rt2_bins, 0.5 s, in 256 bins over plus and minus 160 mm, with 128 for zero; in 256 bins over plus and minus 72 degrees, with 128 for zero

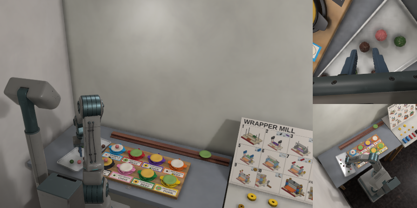R 357 250 45, 0 0 -100, -64 77 0, 30. Base. Camera -743 -559 1071, 84 29 -46, 34 -94 3

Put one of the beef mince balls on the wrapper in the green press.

0 128 128 113 128 128 128 185 128 128 128
